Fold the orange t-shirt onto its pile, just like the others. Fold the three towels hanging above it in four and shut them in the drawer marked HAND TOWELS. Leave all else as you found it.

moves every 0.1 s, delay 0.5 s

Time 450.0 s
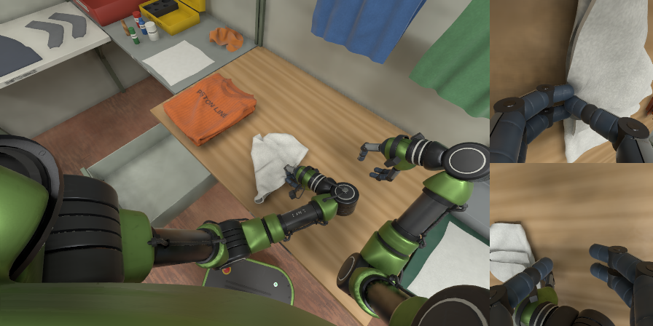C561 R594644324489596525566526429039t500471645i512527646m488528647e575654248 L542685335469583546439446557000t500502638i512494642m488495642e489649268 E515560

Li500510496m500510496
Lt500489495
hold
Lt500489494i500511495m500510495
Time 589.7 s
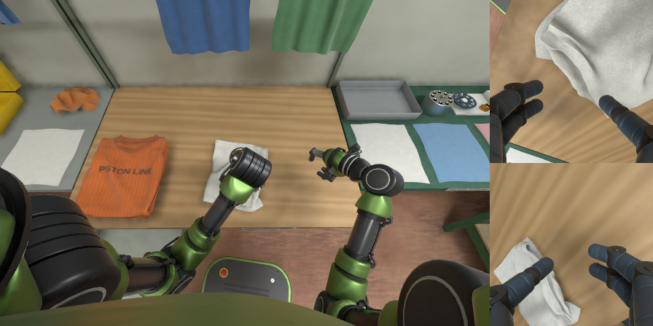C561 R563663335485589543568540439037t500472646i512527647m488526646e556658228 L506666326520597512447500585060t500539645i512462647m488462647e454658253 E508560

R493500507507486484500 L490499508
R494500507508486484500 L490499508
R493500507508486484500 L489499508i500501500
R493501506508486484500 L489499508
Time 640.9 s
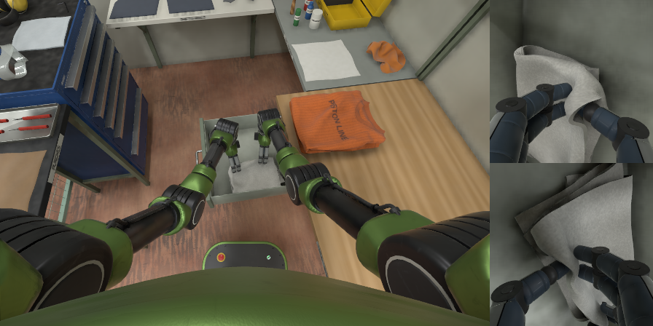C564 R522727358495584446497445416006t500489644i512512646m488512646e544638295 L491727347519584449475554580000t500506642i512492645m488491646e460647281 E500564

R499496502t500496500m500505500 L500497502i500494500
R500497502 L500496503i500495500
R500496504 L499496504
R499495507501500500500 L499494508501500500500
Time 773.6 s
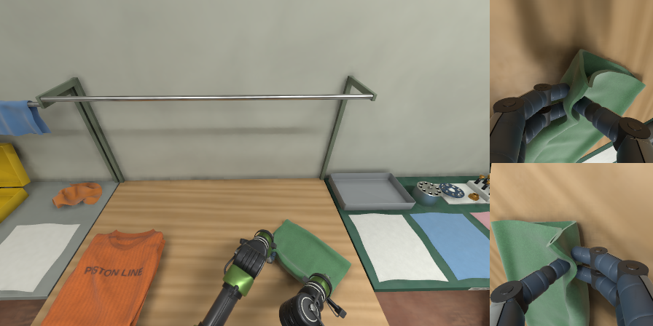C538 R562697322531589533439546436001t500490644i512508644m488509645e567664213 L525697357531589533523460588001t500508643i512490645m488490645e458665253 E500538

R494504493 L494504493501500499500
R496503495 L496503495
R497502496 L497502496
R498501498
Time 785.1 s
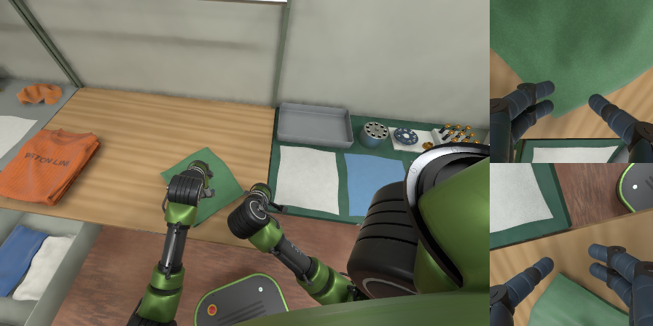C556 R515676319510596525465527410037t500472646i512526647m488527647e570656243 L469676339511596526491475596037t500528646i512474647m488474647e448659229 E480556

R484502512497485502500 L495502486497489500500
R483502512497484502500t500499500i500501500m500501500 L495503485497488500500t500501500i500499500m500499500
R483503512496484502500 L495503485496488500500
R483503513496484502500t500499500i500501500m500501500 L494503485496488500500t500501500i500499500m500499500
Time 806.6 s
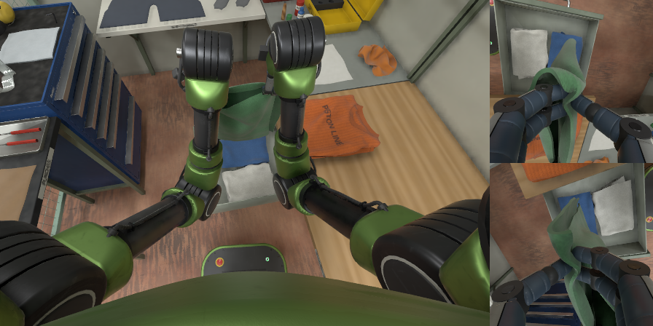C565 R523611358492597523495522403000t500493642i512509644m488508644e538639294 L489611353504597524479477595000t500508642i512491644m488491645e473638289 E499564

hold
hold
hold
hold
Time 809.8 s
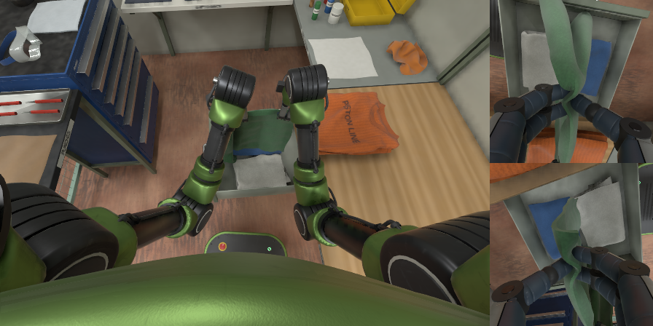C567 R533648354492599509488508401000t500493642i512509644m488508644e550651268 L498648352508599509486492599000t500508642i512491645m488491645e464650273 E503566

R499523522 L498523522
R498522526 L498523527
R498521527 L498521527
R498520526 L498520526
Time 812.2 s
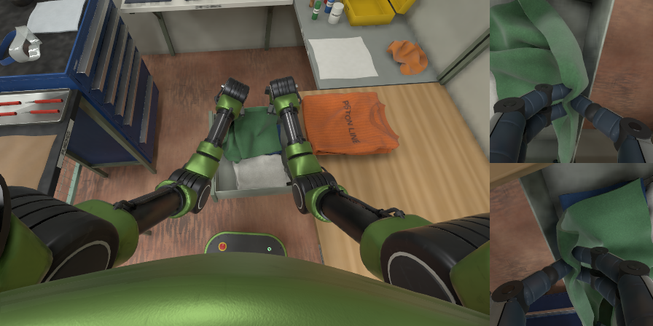C567 R530693393493599511488510401000t500493642i512509644m488508644e549643285 L496693391507599511487490599000t500508642i512491645m488491645e464644286 E503566

hold
hold
hold
hold
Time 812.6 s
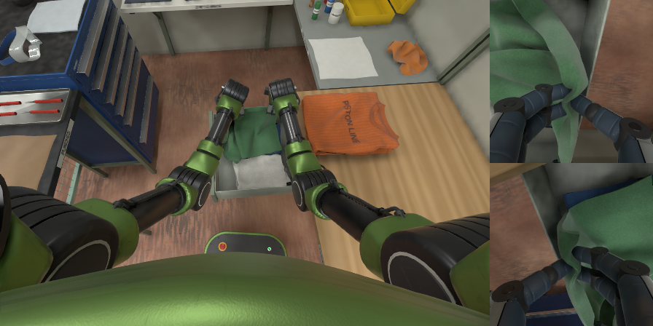C567 R530696395493599512488511401000t500493642i512509644m488508644e548643286 L496696393507599511487490599000t500508642i512491645m488491645e464644288 E503566

R500498499 L500497498
R500496498 L499496497
R501493496 L499493495
R501490494499500500500 L500490494
R501486492 L501486492499500500500
R500482490499501500500 L501483490
R500479488499501500500 L501479487
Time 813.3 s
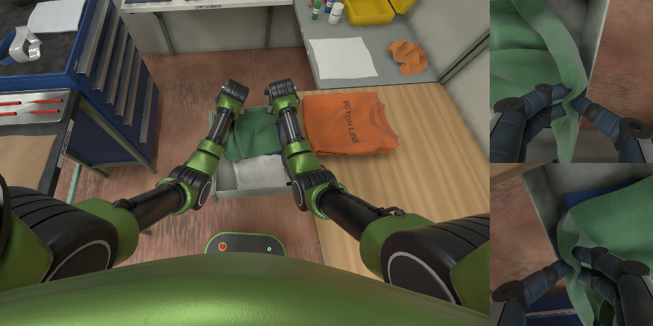C567 R530696395493599512488511401000t500493642i512509644m488508644e548643286 L496696393507599512487490599000t500508642i512491645m488491645e464643288 E503566

R500475486 L500476485499500500500
R501473483499500500500 L500473483
R501472481 L500471482
R501471480 L501471480
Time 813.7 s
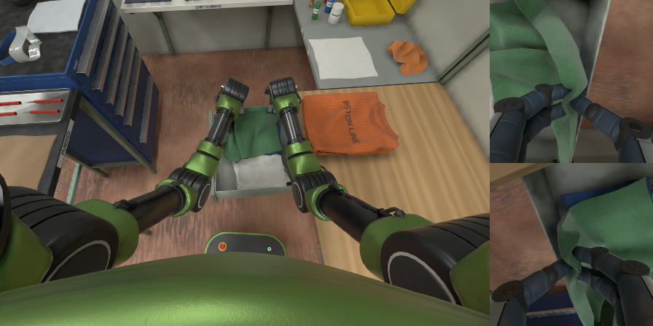C567 R531693394493599511488510401000t500493642i512509644m488508644e549643285 L496693391507599511487490599000t500508642i512491645m488491645e464644287 E503566

R501471478 L502471478
R501471477 L502472476
R501471476 L502471475
R501471476499500500500 L501471476
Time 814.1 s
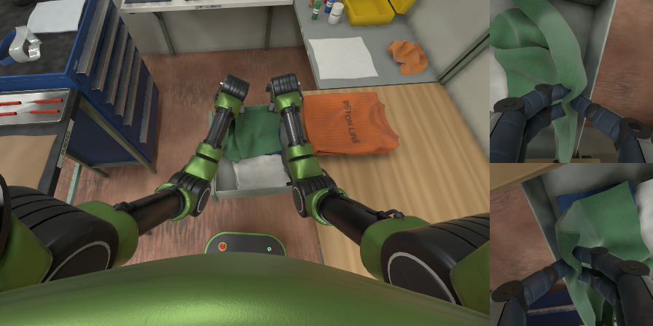C567 R531686390493599510487509401000t500493642i512509644m488508644e549645282 L496686387508599510487491599000t500508642i512491645m488491645e463646284 E503566

R501471477 L501471477
R501471479 L501471479
R501471481 L501470482
R501470483500500500500 L501470484
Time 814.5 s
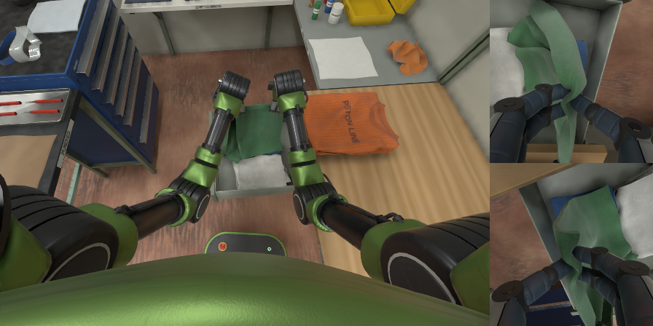C567 R531675382493599510487509401000t500493642i512509644m488508644e549647278 L496675379508599510487491599000t500508642i512491645m488491645e463647280 E503566

R501470485 L501470485500500500500
R501469487501500500500 L501469486501500500500
R501469488502500500500 L501469487502500500500
R500468488502500499500 L500468488
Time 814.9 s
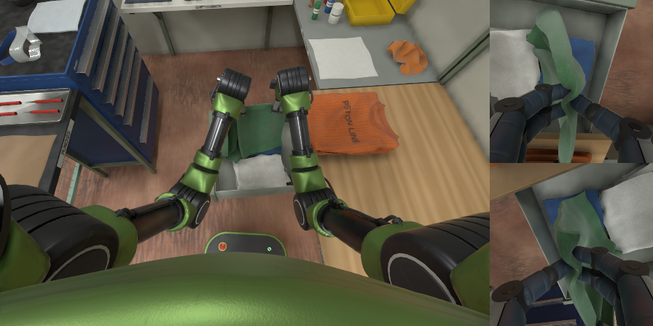C567 R532665374492599510487509401000t500493642i512509644m488508644e550648275 L497665372508599510487491599000t500508642i512491645m488491645e463649277 E503566

R500469488502500499500 L500469489502500501500
R500468489502499499500 L500469490502500501500
R500469491502500500500 L501469490503500501500
R500469492503500500500 L501469491
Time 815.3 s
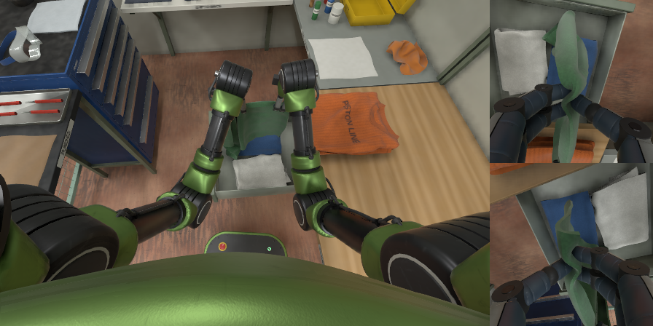C567 R532654369492599511486509401000t500493642i512509644m488508644e549648275 L497654366508599511487490599000t500508642i512491645m488491645e464648278 E503566

R500470492 L500469491502500500500
R501469491503500499500 L500469492502500500500
R500469492503500499500 L500469492503500500500
R500470492503500499500 L500470493503500501500
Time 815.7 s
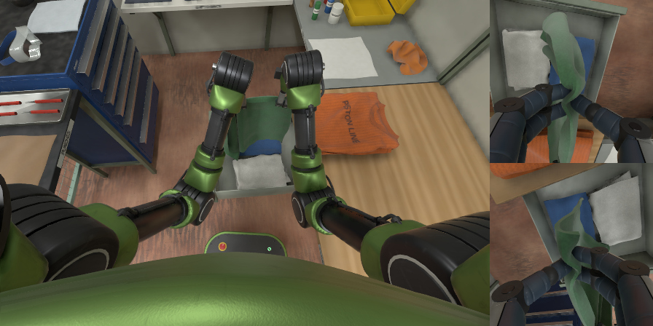C567 R532643365493599513487512402000t500493642i512509644m488508644e548647277 L497643363507599514487487598000t500508642i512491645m488491645e466647280 E503566

R500470493503500500500 L500470493503499501500
R500471494503500500500 L501471493503499501500
R500473495503500500500 L501472494503500500500
R500476495 L500476495503500500500
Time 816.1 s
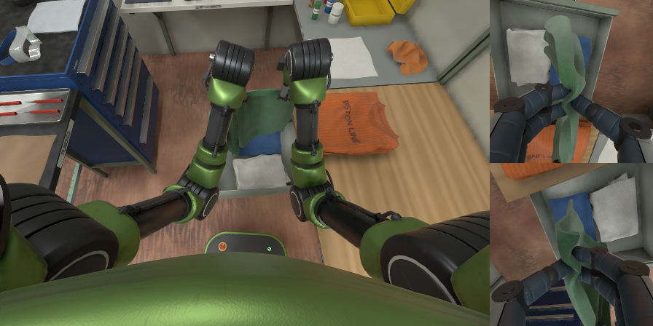C567 R532634363493598516487515402000t500493642i512509644m488508644e547645281 L498634360507598516487485598000t500508642i512491645m488491645e469645283 E503566

R500479496502500499500 L500479496
R500483497502500499500 L500483497502500501500
R499486497 L500486497
R500490498501500500500 L500490497502500500500
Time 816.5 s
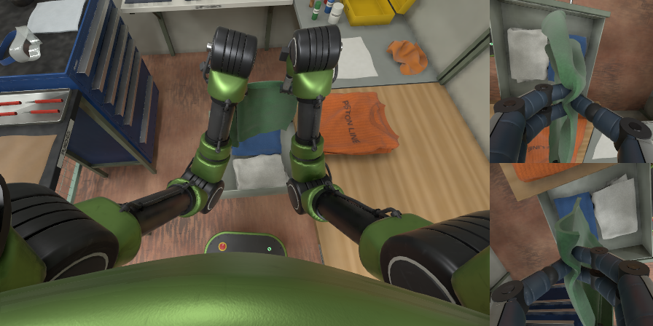C567 R533623360494598520487519403000t500493642i512509644m488508644e545643285 L498623358506598520487481597000t500508642i512491645m488491645e473642287 E503566

R500493498 L499493498
hold
hold
L500499499
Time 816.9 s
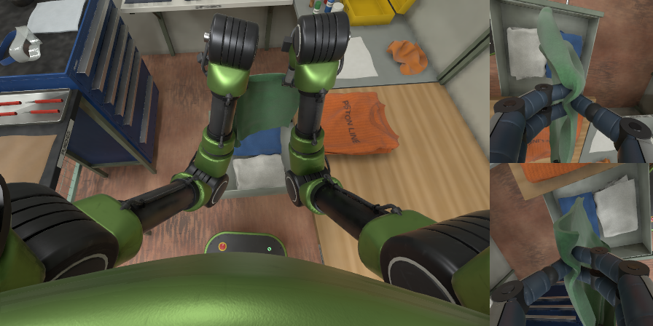C567 R533614359495597523487523403000t500493642i512509644m488508644e544640290 L498614357506597524487477597000t500508642i512491645m488491645e475639290 E503566

hold
hold
R499499499501500500500
hold
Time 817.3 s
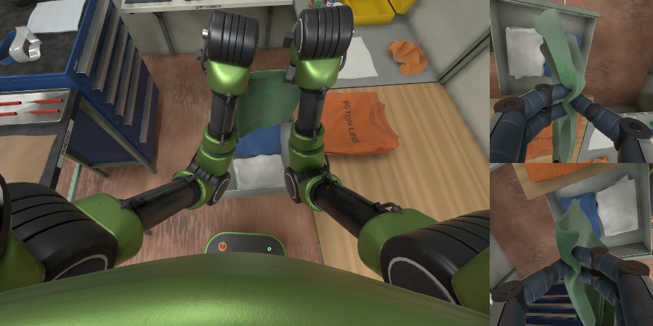C567 R533612359494597524487523404000t500493642i512509644m488508644e543639291 L498611356506597525487476596000t500508643i512491645m488491645e476638291 E503566

hold
hold
hold
R500496499e501496500 L500496499e500496501
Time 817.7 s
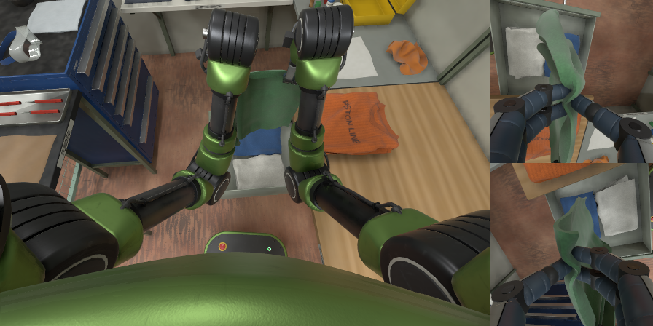C567 R533612359495597524487523404000t500493642i512509644m488508644e543639291 L498611356506597525487476596000t500508643i512491645m488491645e476638291 E503566

R500489499e501489500 L500489499e500489501
R500479498e500480501 L500479499e500480501
R500472498e500474503 L499472498e501474503
R500469498e499471505 L499469498e502472504
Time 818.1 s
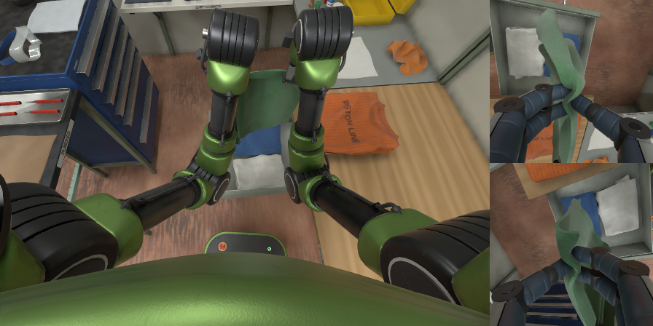C567 R532611359494597525487524404000t500493642i512509644m488508644e543639291 L498611356506597525487476596000t500508643i512491645m488491645e476638291 E503566

R500472499e500473503 L499471499e501473503
R500473499e500474502 L500473499e500474502
R500474499e500474501 L500474499e500474501
R500475499e500475500 L500475499e500475500
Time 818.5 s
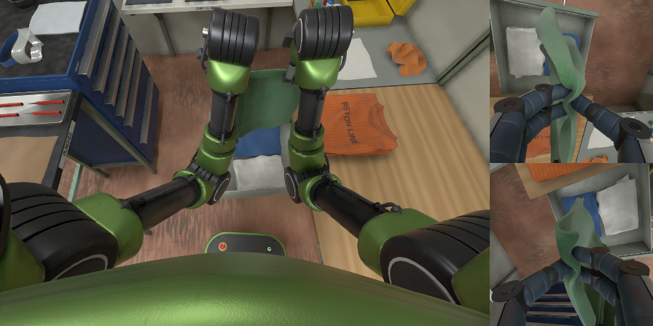C567 R533611359494597525487524404000t500493642i512509644m488508644e543639291 L498611356506597525487476596000t500508643i512491645m488491645e477638291 E503566

R499475499e500475500 L500475498e500475500
R499477498e501476499 L500476498e499476499
R499481498e502479495 L500481498e497479496
L499489499
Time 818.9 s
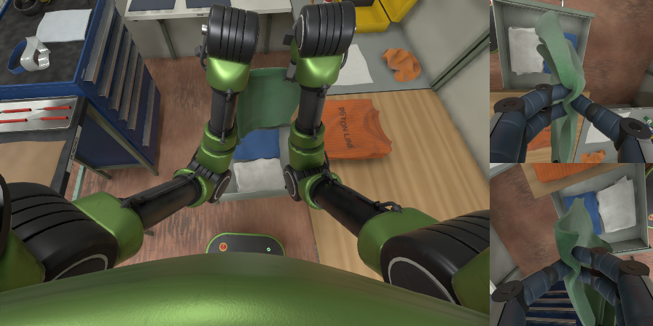C567 R533610359495597525487524404000t500493642i512509644m488508644e543638292 L498610356506597525487476596000t500508643i512491645m488491645e477637292 E503566

hold
R500499499
hold
hold
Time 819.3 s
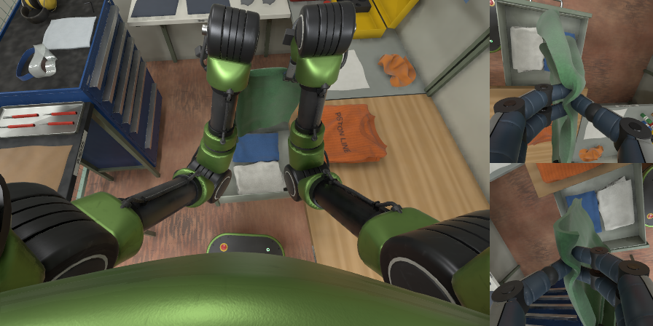C567 R533610359494597525487524404000t500493642i512509644m488508644e543638292 L498610356506597525487476596000t500508643i512491645m488491645e477637292 E503566

hold
hold
L500499498
hold
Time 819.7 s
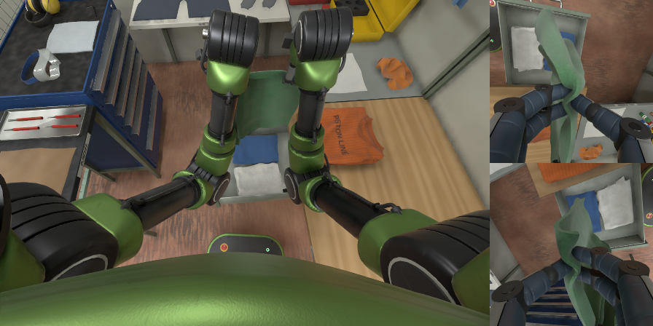C566 R533612359494597525487524404000t500493642i512509644m488508644e543639291 L498612356506597525487476596000t500508643i512491645m488491645e476638291 E503566

hold
hold
hold
hold
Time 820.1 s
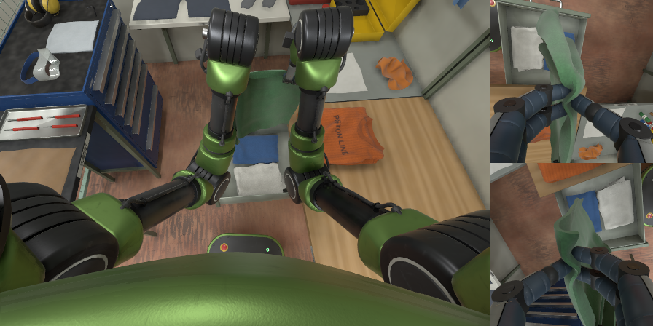C567 R533612359494597525487524404000t500493642i512509644m488508644e543639291 L498611356506597525487476596000t500508643i512491645m488491645e476638291 E503566

hold
hold
hold
hold
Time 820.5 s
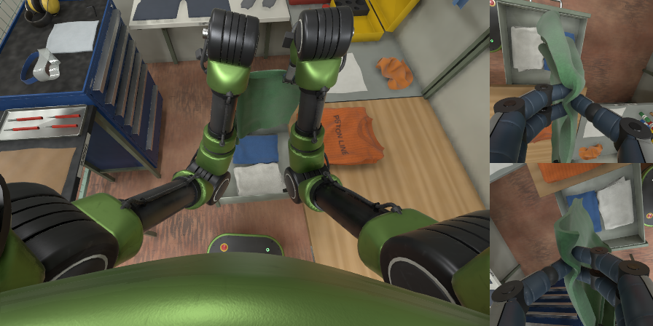C567 R533611359494597525487524404000t500493642i512509644m488508644e543639291 L498611356506597525487476596000t500508643i512491645m488491645e476638291 E503566

hold
hold
hold
hold
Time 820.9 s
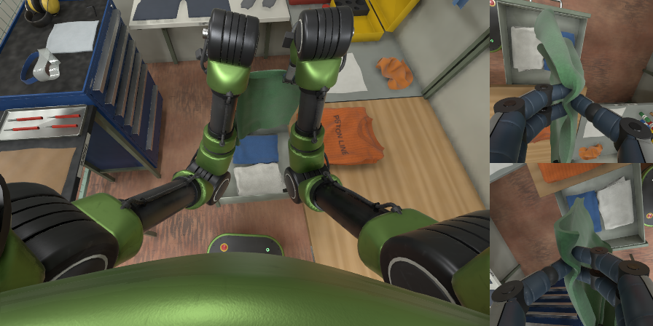C567 R533611359494597525487524404000t500493642i512509644m488508644e543639291 L498611356506597525487476596000t500508643i512491645m488491645e476638291 E503566

hold
hold
hold
hold
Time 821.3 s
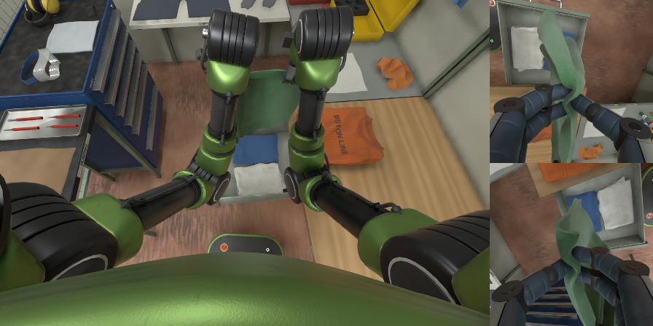C567 R533611359494597525487524404000t500493642i512509644m488508644e543639291 L498611356506597525487476596000t500508643i512491645m488491645e476638291 E503566

hold
hold
hold
hold
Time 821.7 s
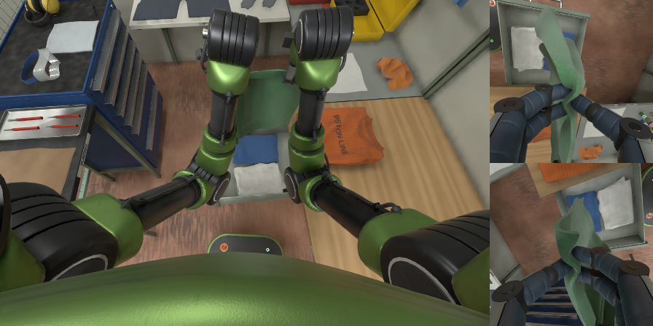C567 R533611359494597525487524404000t500493642i512509644m488508644e543639291 L498611356506597525487476596000t500508643i512491645m488491645e476638291 E503566

hold
hold
hold
hold
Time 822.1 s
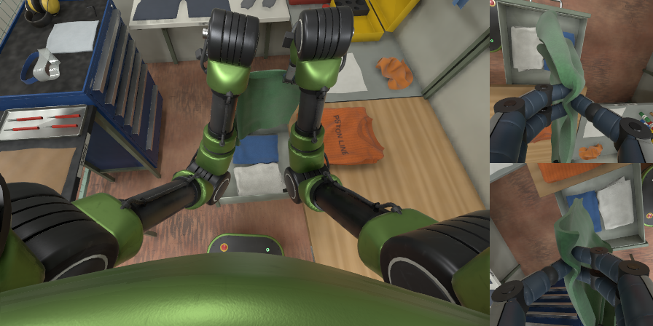C567 R533611359494597525487524404000t500493642i512509644m488508644e543639291 L498611356506597525487476596000t500508643i512491645m488491645e476638291 E503566

hold
hold
hold
hold
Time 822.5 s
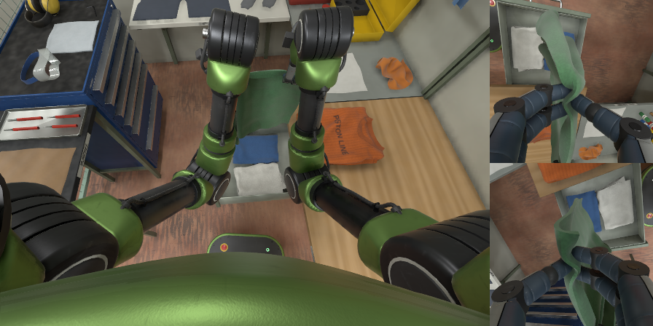C567 R533611359494597525487524404000t500493642i512509644m488508644e543639291 L498611356506597525487476596000t500508643i512491645m488491645e476638291 E503566

R500495499e500495501 L500495499e500495500
R500487499e500487501 L500487499e500487500
R500477499e500478502 L500477499e500478502
R499470498e499473504 L499470498e501473503
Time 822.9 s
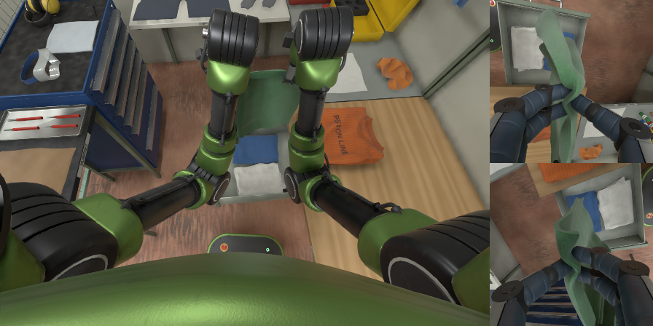C567 R533611359494597525487524404000t500493642i512509644m488508644e543639291 L498611356506597525487476596000t500508643i512491645m488491645e476638291 E503566

R499469498e499472504 L499469498e501472504
R499472498e500473503 L499472498e501473502
R500474499e501475501 L500474499e500474501
R500478499e502477498 L500478499e498477498
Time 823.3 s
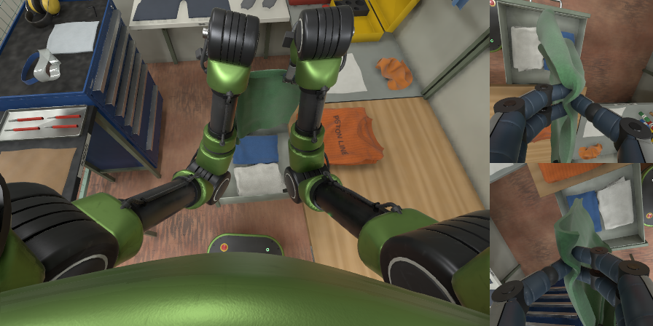C567 R533611359495597525487524404000t500493642i512509644m488508644e543639291 L498611356506597525487476596000t500508643i512491645m488491645e477638291 E503566

R500486499e502483495 L500485499e497483496
R500494498
hold
hold
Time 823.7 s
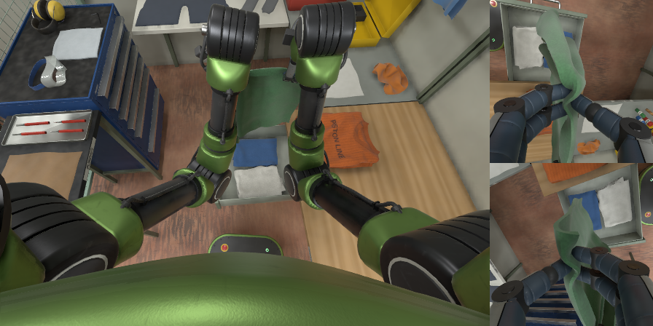C567 R533610359494597525487524404000t500493642i512509644m488508644e543638292 L498610356506597525487476596000t500508643i512491645m488491645e477637292 E503566

hold
hold
hold
hold
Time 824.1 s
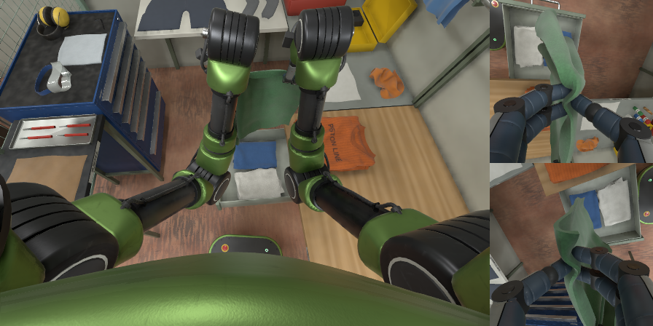C567 R533611359494597525487524404000t500493642i512509644m488508644e543639291 L498611356506597525487476596000t500508643i512491645m488491645e476638291 E503566

hold
B500500498
B500501494
B501502487
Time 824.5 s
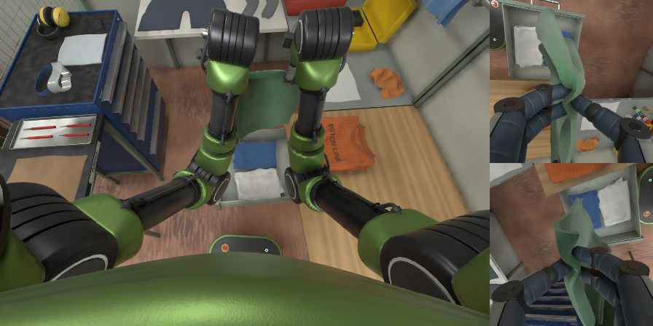C567 R533612359494597525487524404000t500493642i512509644m488508644e543639291 L498612356506597525487476596000t500508643i512491645m488491645e476638291 E503566

B502502480
B502503474
Lm500510496 B502504467
B502504461
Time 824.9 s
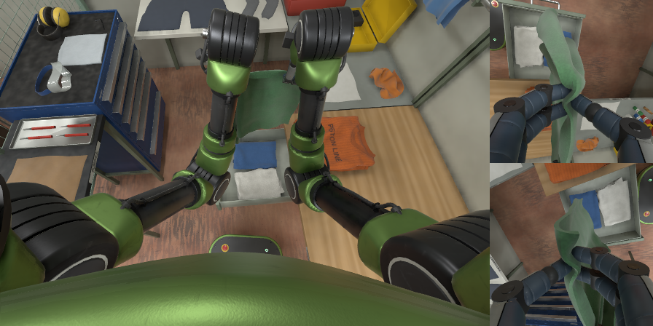C567 R533612359495597525487524404000t500493642i512509644m488508644e543639291 L498611356506597525487476596000t500508643i512491645m488491645e476638291 E503566

B503505455
Rm500490496 B503506450
B504506445
B504506440
